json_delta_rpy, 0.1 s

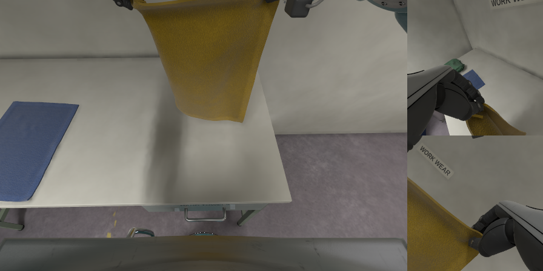R 517 -117 1273, 55 16 -82, 79 23 57, 0, tips 12 45 122, 20 54 125, 4 57 125. L 513 126 1273, 34 -6 -94, -17 -99 0, 0, tips 13 -44 123, 21 -51 124, 3 -55 126. Base. Head 0 57. Camera 114 0 1424, 54 0 -84, 0 -100 0

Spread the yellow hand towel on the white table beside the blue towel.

{}
